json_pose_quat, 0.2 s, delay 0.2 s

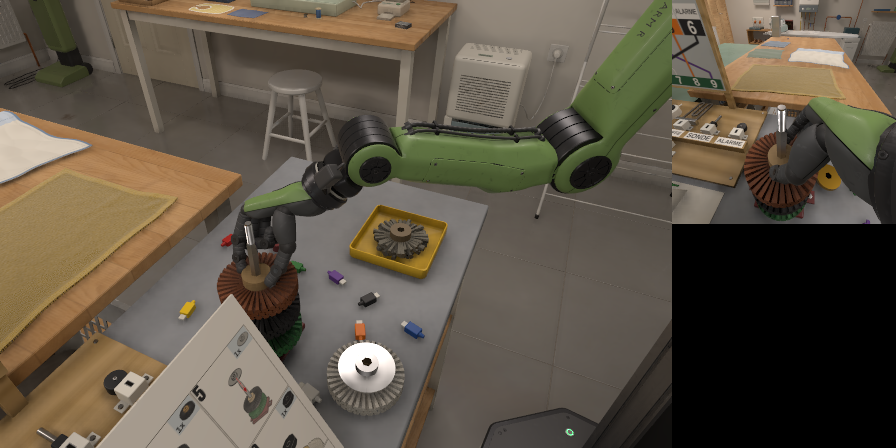R 625 -205 155, 37 38 -85, 73 -68 1, 22, tips 15 20 124, 15 69 125, 7 45 63, -10 42 56. Camera 604 251 594, -15 -76 -63, -98 21 -1
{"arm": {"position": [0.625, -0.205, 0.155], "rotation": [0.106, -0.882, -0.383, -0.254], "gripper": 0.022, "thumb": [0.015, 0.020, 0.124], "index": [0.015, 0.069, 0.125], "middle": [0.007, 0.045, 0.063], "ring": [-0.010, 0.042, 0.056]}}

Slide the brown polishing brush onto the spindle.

{"arm": {"position": [0.625, -0.205, 0.157], "gripper": 0.025, "thumb": [0.015, 0.017, 0.124], "index": [0.015, 0.071, 0.126]}}
